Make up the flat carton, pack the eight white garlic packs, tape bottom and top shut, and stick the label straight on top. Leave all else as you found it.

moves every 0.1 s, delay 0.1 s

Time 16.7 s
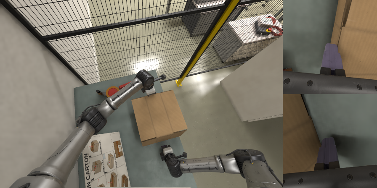C569 R537720240488587549521550416000e612639227 L516679323528596494524487404000e443634271 E500569

hold
R501499500499500500500 L500499500
R508495499494500500500 L499492502
R519488498488499500500 L498482504
R534478497479497501500e535461519 L494467505500501501500
R546470495470496501500 L488457502501502503500
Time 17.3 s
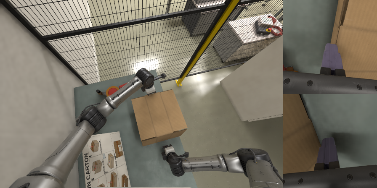C569 R542717239487592538522540411000e621631231 L516674324528596494524487404000e441632273 E500569

R549466495467496501500 L477464491502504507500
R546466494468497502500 L468479477502506509500
R542469493470498502500 L463493468501508510500
R539471496472499503500 L465501468501508510500
R535472499473500503500 L468505470501507510500
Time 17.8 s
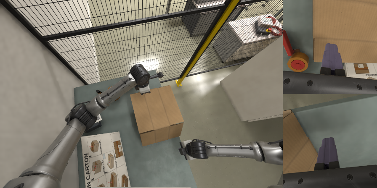C569 R564702236484598489526493404000e636606238 L504661317517598495517493402000e430632273 E500569

R531474503473502504500 L468506469502507510500e468498494
R526476507472505504500e508482496 L469505470502507510500e464489501
R522477513472508506500e505493492 L470505472501506509500e465484504
R517478518470512507500e500500499 L475505477500505507500e474489500
R511480526469517508500 L482504482500504505500e483495497
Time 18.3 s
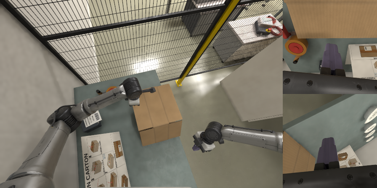C569 R579688238475581447523451416000e642593237 L488663302499600498506498400000e413629271 E500569

R503483533469522508500 L490502491500502503500
R496487538470525509500
R491491542472526508500
R487494545474528507500
R484496546475529506500
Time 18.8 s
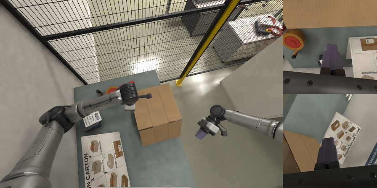C569 R579680258436536432504413450000e635601246 L483664297495600499503499400000e409628271 E500569

R484498547476529506500
R484498547476529506500e483531499
R485498546477528505500e484533491
R488499537480523504500e487528488 L500500499
R492499527485517504500e490521490
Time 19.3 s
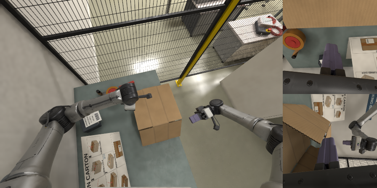C569 R572678282407505464498401490000e626616246 L483664297495600498503499400000e409628271 E500569

R496500514492510502500
hold
hold
hold
R493501499500500500540e499504496
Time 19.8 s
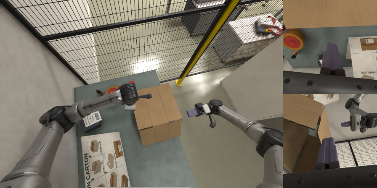C569 R570678287403500475500400500000e625618244 L483664297495600498503499400000e409628271 E500569

R485501497500500500540e498507493
R478500495500500500540e498509490
R475500494500500500540e497510490
R473500494500501500540e496511490
R472500493500501500540e495511490
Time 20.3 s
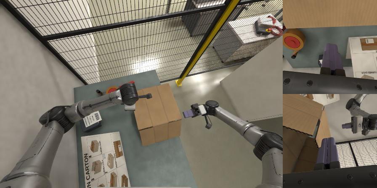C569 R561678285403500475500400500008e624623239 L483664297495600498503499400000e409628271 E500569

R476500494500500500532e494511490
R482500495e494511491
R489500497
hold
hold
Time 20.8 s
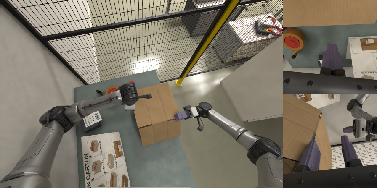C569 R551678283403500475500400500045e622627236 L483664297495600498503499400000e409628271 E500569

hold
R500500500500500500460
R500500500500500500460
R500500500500500500460
hold
hold
